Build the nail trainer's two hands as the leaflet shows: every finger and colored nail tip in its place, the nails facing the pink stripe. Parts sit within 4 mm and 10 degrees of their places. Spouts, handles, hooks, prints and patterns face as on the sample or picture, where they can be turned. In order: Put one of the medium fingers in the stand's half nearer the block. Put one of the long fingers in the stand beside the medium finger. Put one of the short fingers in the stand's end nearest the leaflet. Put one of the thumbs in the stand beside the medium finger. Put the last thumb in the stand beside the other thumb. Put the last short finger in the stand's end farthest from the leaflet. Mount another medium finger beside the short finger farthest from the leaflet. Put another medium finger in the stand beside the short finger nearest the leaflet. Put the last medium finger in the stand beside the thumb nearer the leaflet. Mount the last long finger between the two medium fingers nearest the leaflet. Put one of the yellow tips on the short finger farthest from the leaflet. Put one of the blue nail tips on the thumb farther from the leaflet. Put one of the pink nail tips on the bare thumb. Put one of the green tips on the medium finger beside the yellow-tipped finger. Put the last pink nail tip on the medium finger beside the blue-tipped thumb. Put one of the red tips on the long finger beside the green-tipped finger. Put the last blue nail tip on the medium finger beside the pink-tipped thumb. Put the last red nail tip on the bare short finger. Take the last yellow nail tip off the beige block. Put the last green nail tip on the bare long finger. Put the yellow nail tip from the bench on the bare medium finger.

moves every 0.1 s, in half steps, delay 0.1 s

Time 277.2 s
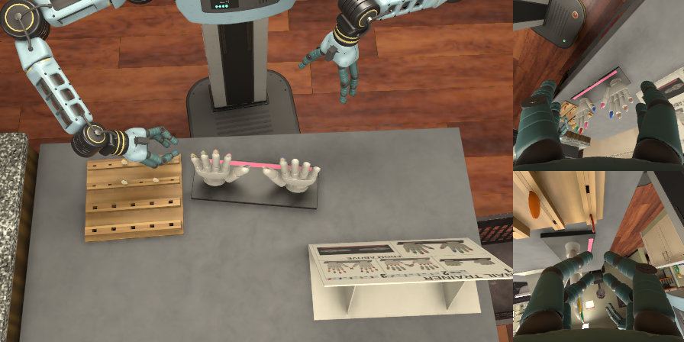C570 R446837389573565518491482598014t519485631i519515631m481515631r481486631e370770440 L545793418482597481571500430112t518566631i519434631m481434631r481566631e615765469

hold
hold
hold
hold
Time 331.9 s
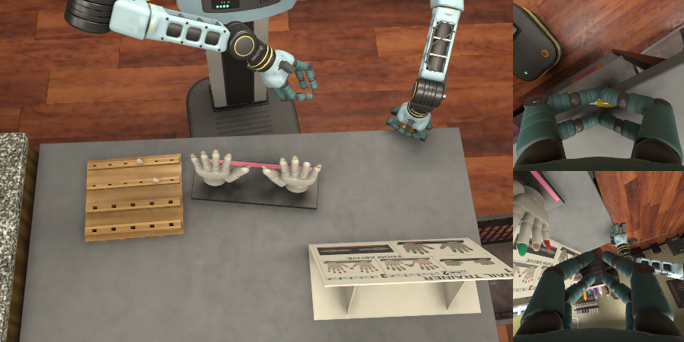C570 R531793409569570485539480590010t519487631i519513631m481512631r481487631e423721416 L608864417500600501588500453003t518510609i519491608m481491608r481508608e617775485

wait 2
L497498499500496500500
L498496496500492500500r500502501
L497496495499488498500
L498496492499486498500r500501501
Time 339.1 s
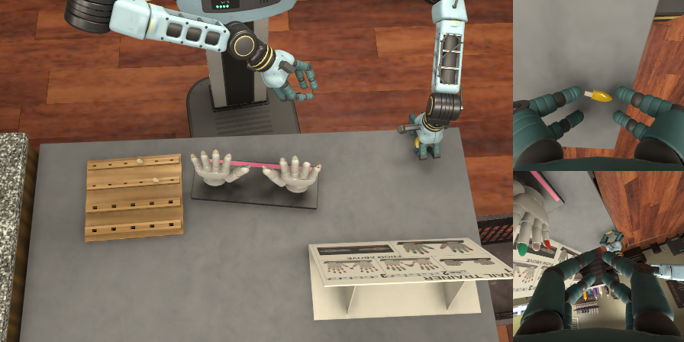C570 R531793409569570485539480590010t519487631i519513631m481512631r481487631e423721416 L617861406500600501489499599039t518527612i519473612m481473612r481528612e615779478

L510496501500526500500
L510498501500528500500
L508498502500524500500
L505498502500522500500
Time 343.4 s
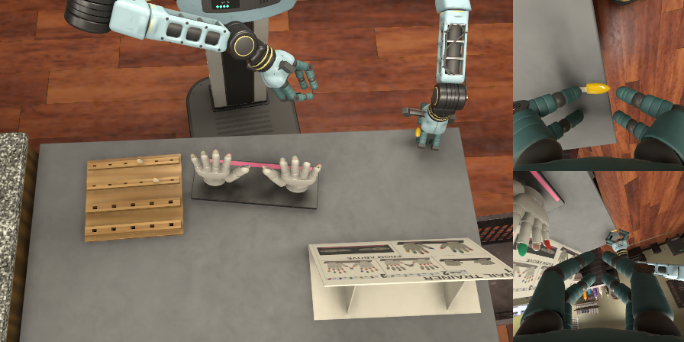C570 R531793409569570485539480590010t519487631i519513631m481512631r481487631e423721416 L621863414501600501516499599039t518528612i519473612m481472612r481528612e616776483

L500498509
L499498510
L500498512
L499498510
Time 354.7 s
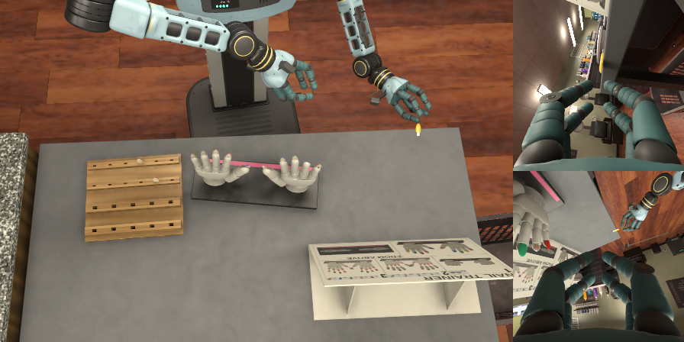C570 R531793409569570485539480590010t519487631i519513631m481512631r481487631e424721417 L620862429564492424499599488014t519515631i519485631m481485631r481515631e559821526

L496500484
L497500490
hold
L499498498
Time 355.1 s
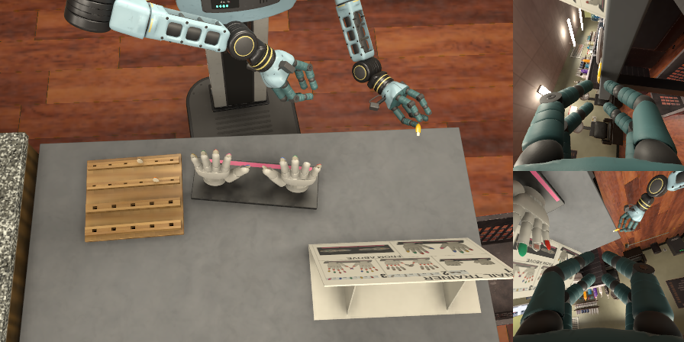C570 R531793409569570485539480590010t519487631i519513631m481512631r481487631e424721417 L620862426564492424499599488014t519515631i519485631m481485631r481515631e559823525

hold
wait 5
L497498499
L498498496
L497498495
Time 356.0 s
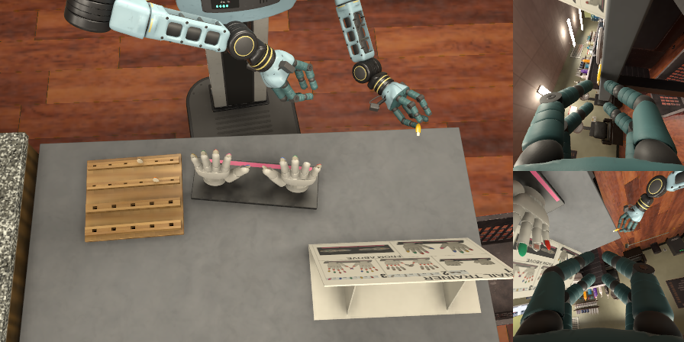C570 R531793409569570485539480590010t519487631i519513631m481512631r481487631e424721417 L620862425564492424499599488014t519515631i519485631m481485631r481515631e559823525

hold
hold
hold
Lt500495500i500505500m500505500r500494500
L498498501
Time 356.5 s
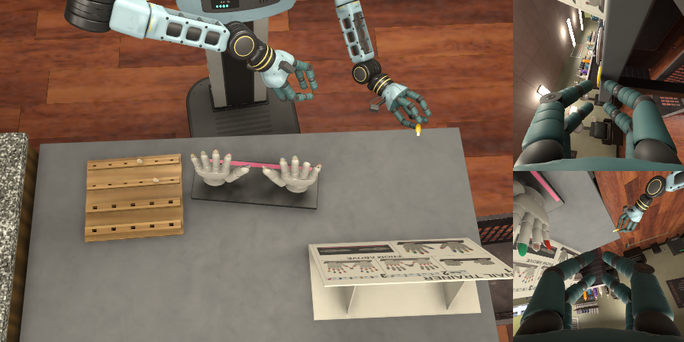C570 R531793409569570485539480590010t519487631i519513631m481512631r481487631e424721417 L620862425564492424499599488012t519514631i519486631m481486631r481514631e559823524

Lt500495500i500505500m500505500
Lt500495500i500505500m500506500r500494500
Lt500495500i500505500m500505500r500494500
Lt500495500i500505500m500505500
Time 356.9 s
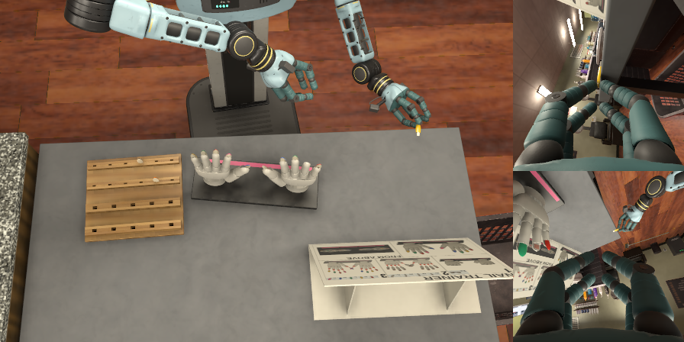C570 R531793409569570485539480590010t519487631i519513631m481512631r481487631e424721417 L620862425564492424499599488001t519508631i519491631m481492631r481507631e559823524

Lt500498499i500504498m500503498r500497498
Lt500495497i500510495m500509495r500491495
Lt500491494i500516491m500514492r500486492
Lt500490495i500516492m500515492r500485492
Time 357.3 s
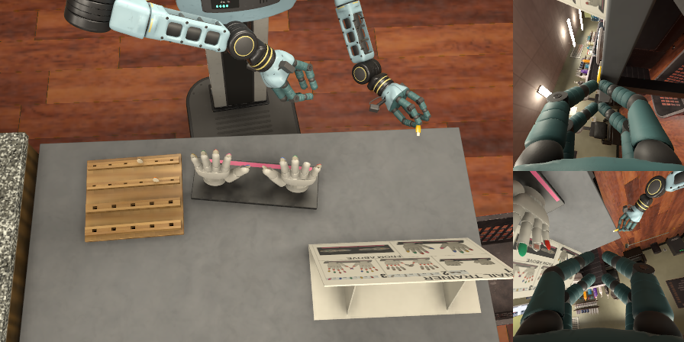C570 R531793409569570485539480590010t519487631i519513631m481512631r481487631e424721417 L620862425564492424499599488000t519507631i519493631m481494630r481505631e559823524

Lt500490495i500516492r500485492
hold
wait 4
L499494503
L499490503
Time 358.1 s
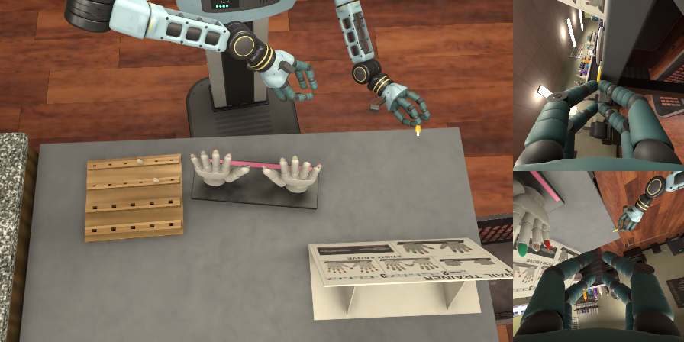C570 R531793409569570485539480590010t519487631i519513631m481512631r481487631e424721417 L620862425564492424499599488000t519506630i519493631m481494630r481505630e559823524

L499480503
L498474501
L498468501e499490514
L498464501
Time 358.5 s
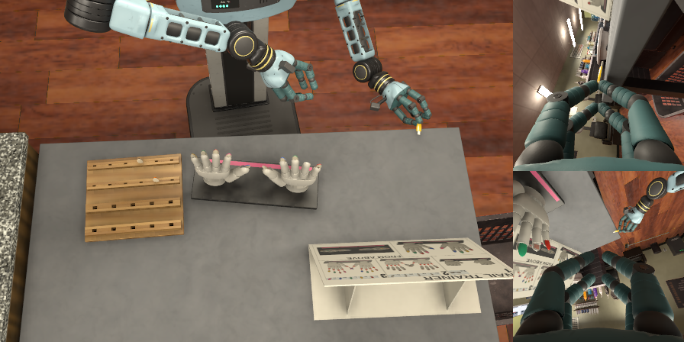C570 R531793409569570485539480590010t519487631i519513631m481512631r481487631e424721417 L620859425564492424499599488000t519506630i519493631m481494630r481505630e558822526

L497468499
L497474499
L497484499
L498490501
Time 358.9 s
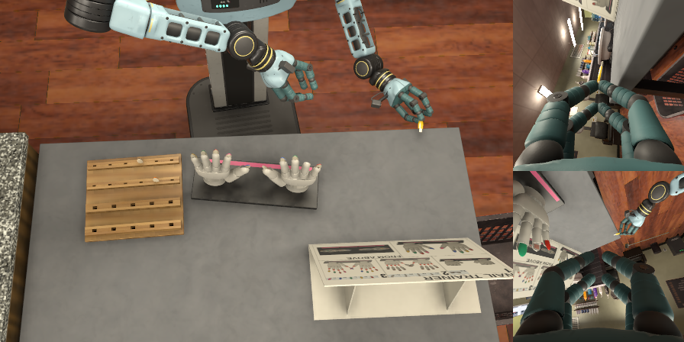C570 R531793409569570485539480590010t519487631i519513631m481512631r481487631e424721416 L620854425564492424499599488000t519506630i519493631m481494630r481505630e557821527

hold
hold
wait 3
L498490496497506495500
L500482491493514488500
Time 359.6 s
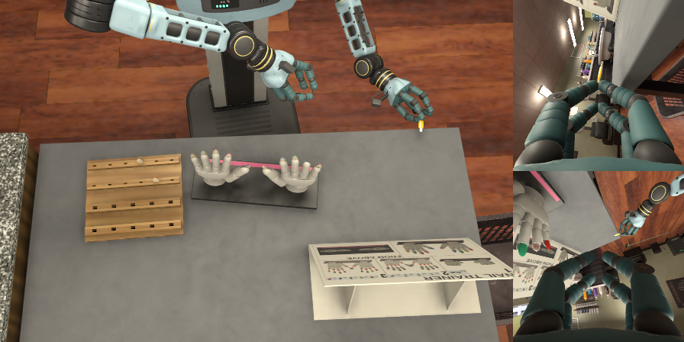C570 R531793409569570485539480590010t519487631i519513631m481512631r481487631e424721417 L620854425564492424499599488000t519506630i519493631m481494630r481505630e558821528

L499470487490522478500
L499460482486528471500
L493448474484536463500
L487438468481540458500
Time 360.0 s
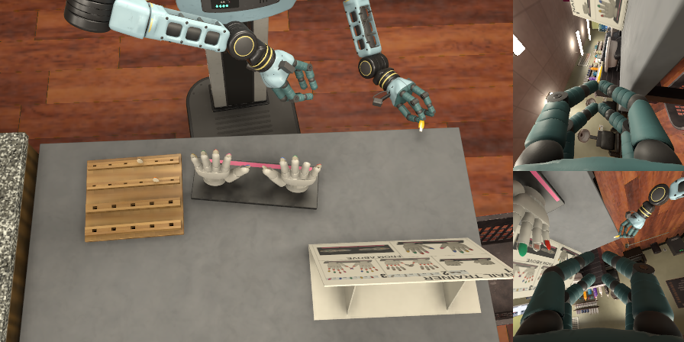C570 R531793409569570485539480590010t519487631i519513631m481512631r481487631e424721417 L620849422553480418509598482000t519506630i519493631m481494630r481505630e569818527

L478432464481542453500
L473432463481542453500
L465432462483542452500
L462430459484542450500
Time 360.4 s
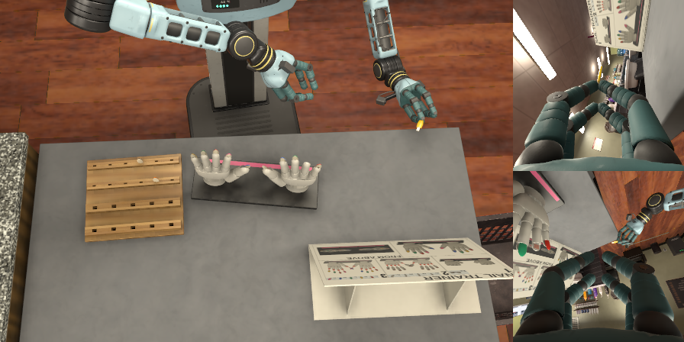C570 R531793409569570485539480590010t519487631i519513631m481512631r481487631e424721417 L616839416526461412527591468000t519506630i519493631m481494630r481505630e582815523

L455430459486542449500
L451430456486540449500
L444432456487540448500
L439432456487540448500
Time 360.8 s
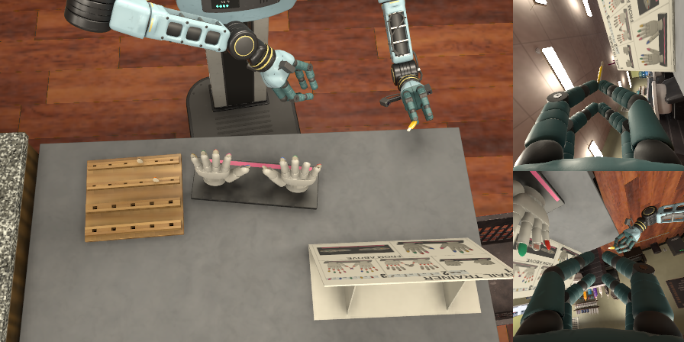C570 R531793409569570485539480590010t519487631i519513631m481512631r481487631e424721417 L608827409494451413541578453000t519506630i519493631m481494630r481505630e592811516

L434430454489540447500
L429430454489540447500
L424432453491540446500
L421434452491540446500
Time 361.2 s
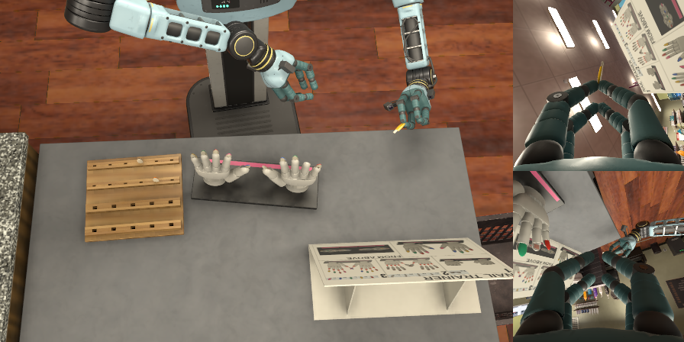C570 R531793409569570485539480590010t519487631i519513631m481512631r481487631e424721417 L597817402461452421550561438000t519506630i519493631m481494630r481505630e601805508

L418436454493540445500
L416438455494540447500
L413440454495538446500
L411442455495540446500
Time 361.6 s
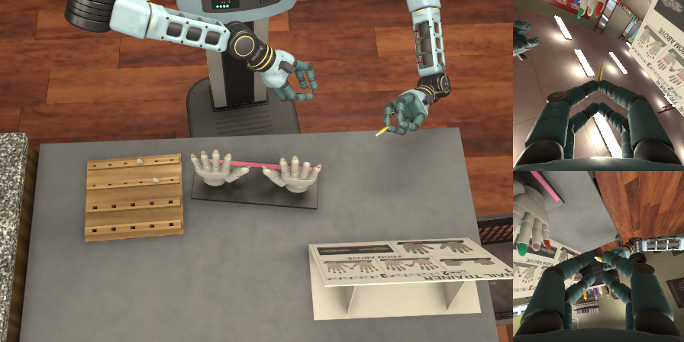C570 R531793409569570485539480590010t519487631i519513631m481512631r481487631e424721417 L583807394432465436550542424000t519506630i519493631m481494630r481505630e608798499

L411446455497538445500
L414450456497538445500
L415454458500538445500
L413456458501540447500
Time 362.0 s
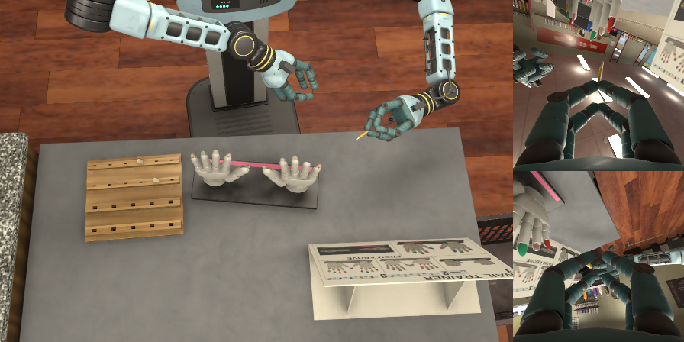C570 R531793409569571485539480590010t519487631i519513631m481512631r481487631e424721417 L569799387413487453542526413000t519506630i519493631m481494630r481505630e612793487

L413460461501540447500
L413464461502542446500
L414470463502542446500
L416474464503542448500
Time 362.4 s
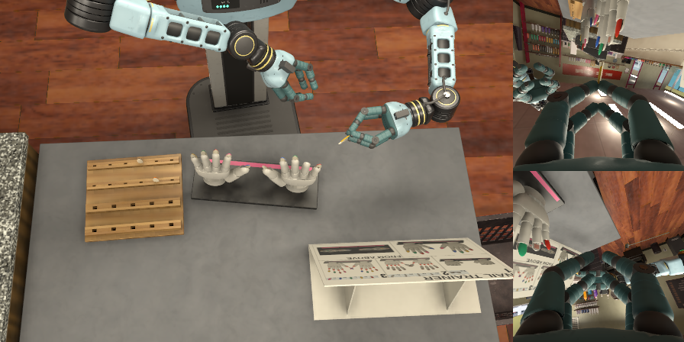C570 R531793409569571485539480590010t519487631i519513631m481512631r481487631e424721417 L555794381404513475527516405000t519506630i519493631m481494630r481505630e609791469

L421480468504542450500
L426486472505542451500
L432490476505544451500
L436500478505544451500
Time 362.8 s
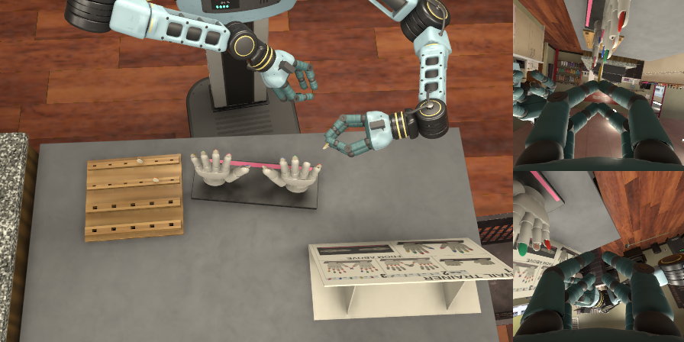C570 R531793409569571485539480590010t519487631i519513631m481512631r481487631e424721417 L543792377408540498507513401000t519506630i519493631m481494630r481505630e601786449

L437518480506542456500
L439536481505536463500
L455546488505524477500
L472544495502512487500
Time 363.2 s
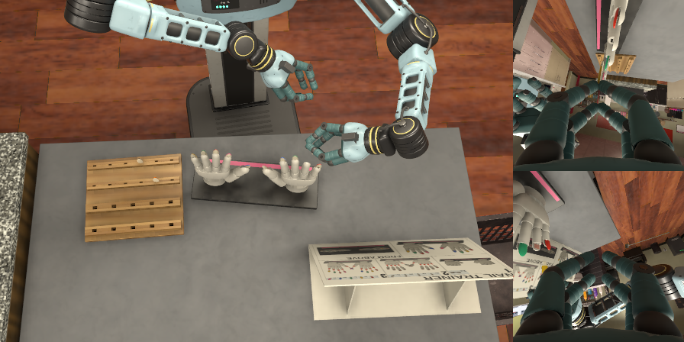C570 R531793409569570485539480590010t519487631i519513631m481512631r481487631e424721417 L533796373422559520488517402000t519506630i519493631m481494630r481505630e590781435

L489538501
L497530504
L497522504
L496514502
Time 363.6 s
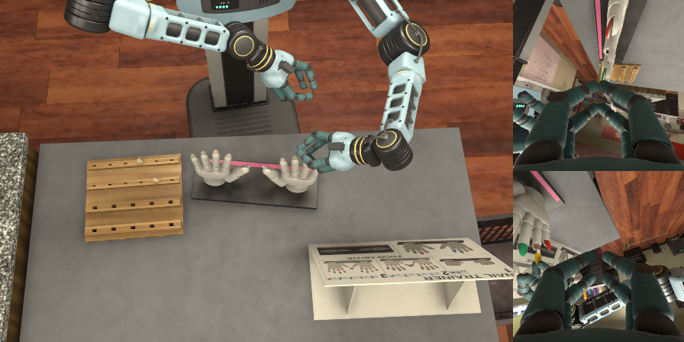C570 R531792409569570485539480590010t519487631i519513631m481512631r481487631e424721417 L532802373425562523485518403000t519506630i519493631m481494630r481505630e588782435

L496508502
L498504501
hold
L499500503
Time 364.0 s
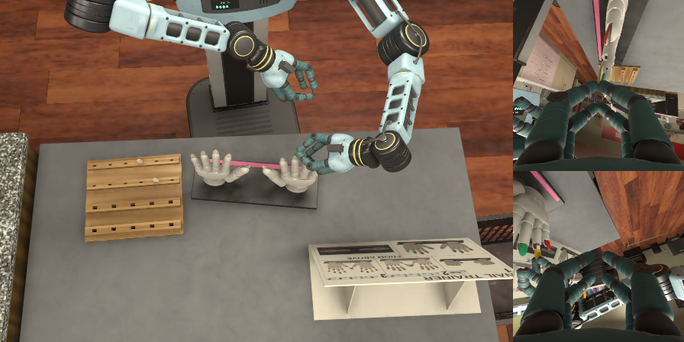C570 R531793409569570485539480590010t519487631i519513631m481512631r481487631e424721417 L531804373425562523486518403000t519506630i519493631m481494630r481505630e588783435

hold
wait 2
L498500501499498498500
L499502498499496498500
L499504498
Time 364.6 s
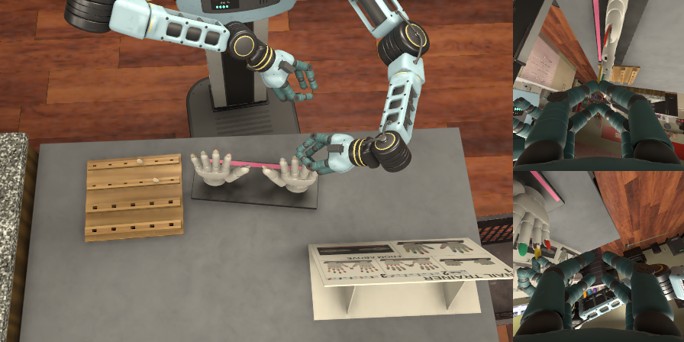C570 R531793409569570485539480590010t519487631i519513631m481512631r481487631e424721417 L531804373425562522486518403000t519506630i519493631m481494630r481505630e589783435

L499506498497496499500
L498506501
L498506501
L499508503
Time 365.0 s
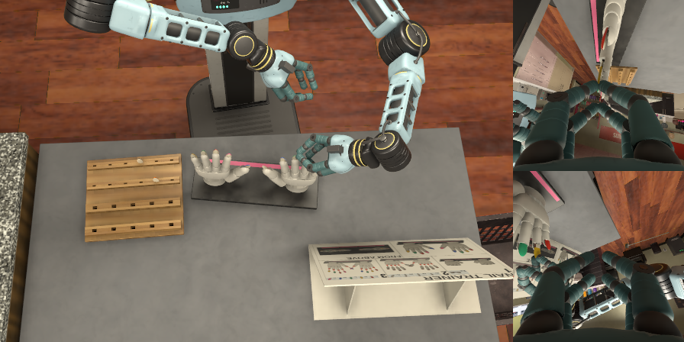C570 R531793409569570485539480590010t519487631i519513631m481512631r481487631e424721417 L531806372425563520488517402000t519506630i519493631m481494630r481505630e589783436

L497510504t500491496i500517491
hold
L496504502
hold
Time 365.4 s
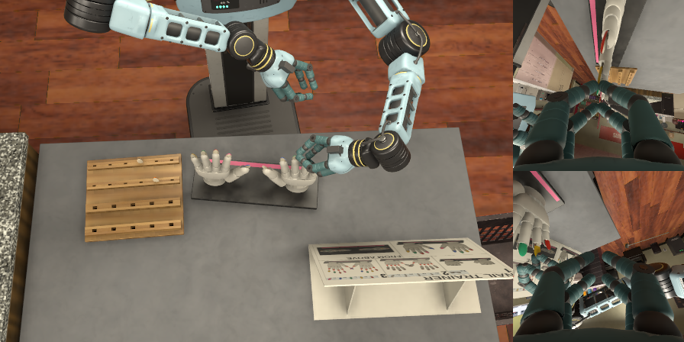C570 R531792409569570485539480590010t519487631i519513631m481512631r481487631e424721417 L531807372425563520488517402000t519506630i519493631m481494630r481505630e589784436

hold
hold
Lt500488495i500521489m500519490r500481490
L499502503t500480489i500532478m500530479r500470479
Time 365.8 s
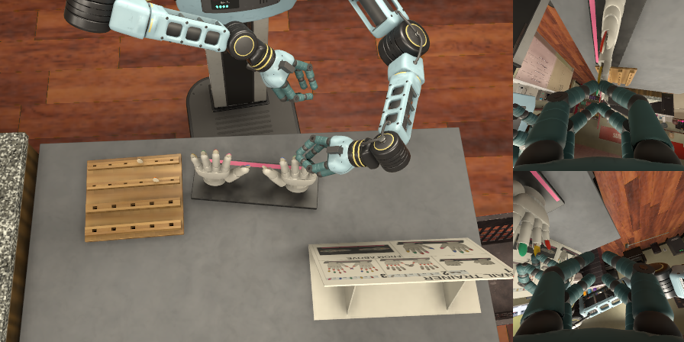C570 R531793409569570485539480590010t519487631i519513631m481512631r481487631e424721417 L531807372425563520488517402000t519506630i519493631m481494630r481505630e589784436

L499504503t500474483i500539468m500537470r500463469
L499506503500502500500i500539467m500537469
L499508503501504502500
L499510503501506502500
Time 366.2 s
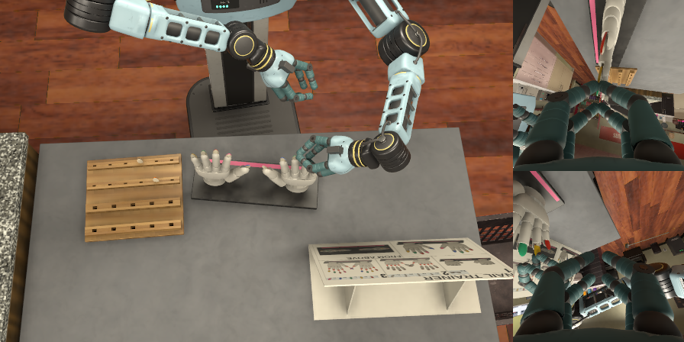C570 R531792409569570485539480590010t519487631i519513631m481512631r481487631e424721417 L531807372425563520487517402000t519505630i519494630m481495630r481504630e589784435

L496516502
L494520501
L494520501
hold
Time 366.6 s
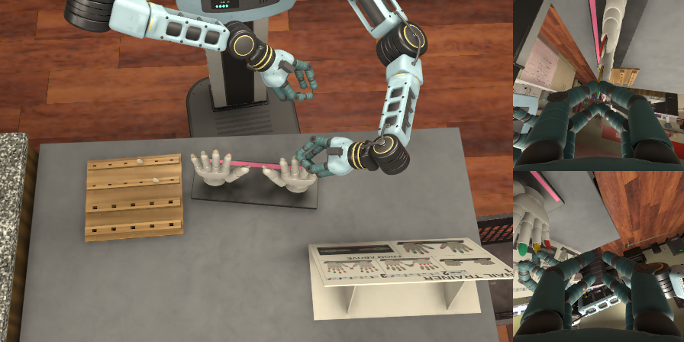C570 R531792409569570485539480590010t519487631i519513631m481512631r481487631e424721417 L531808373425562522485517403000t518505630i519493630m481495630r481504630e588784435

hold
hold
hold
L498506501t500487493i500523486m500521487r500479487
L498500501t500501500i500501500m500501500r500501500
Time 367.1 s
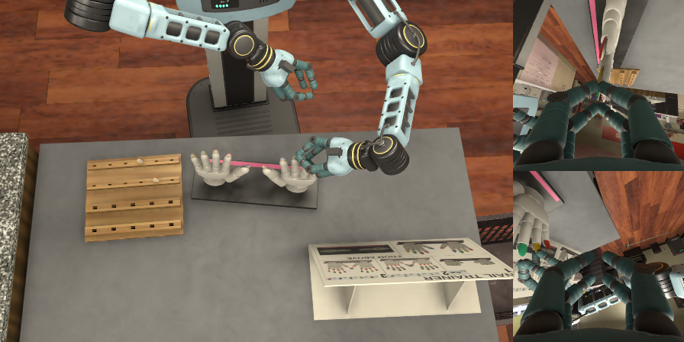C570 R531792409569570485539480590010t519487631i519513631m481512631r481487631e424721417 L531809373425562522485517403000t518505629i519493630m481495630r481504630e588784435

Lt500502500i500498500m500498500r500502500
L497496504t500505500i500497500m500496500r500504500
L497478504
L500458504
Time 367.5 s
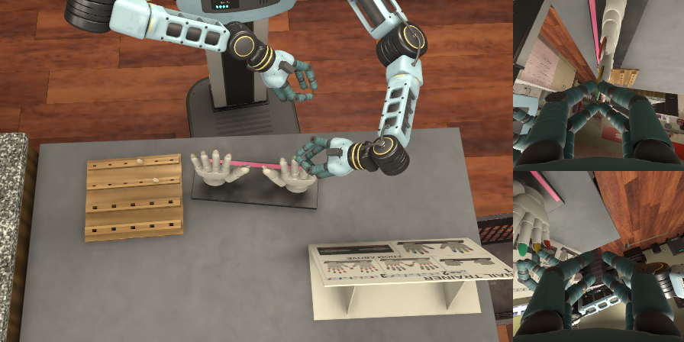C570 R531793409569570485539480590010t519487631i519513631m481512631r481487631e424721417 L531809372425562522485517403003t518508629i519490631m481492630r481508631e588784435

L502438504m500498500r500502500
L505432509t501501501i500499500m500498500r500503500
L518436524t501502501m500498500
L532444542t501508501i500493500m500492500r500508500
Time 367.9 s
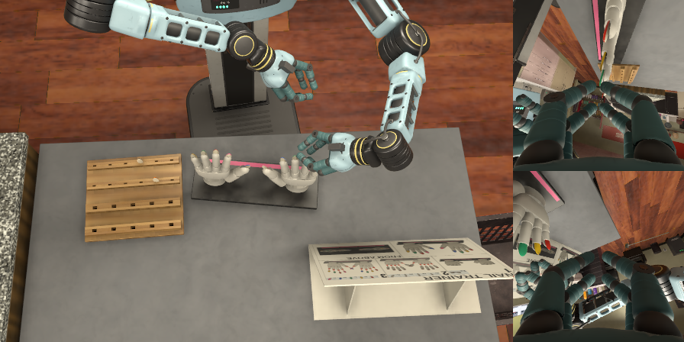C570 R531792409569570485539480590010t519487631i519513631m481512631r481487631e424721417 L532800373425562522485517403006t518510630i519489631m481490630r481510630e589781435

L537456551t500512501i500488500m500488501r500512501
L534466550m500489501
L521476539
L511484524
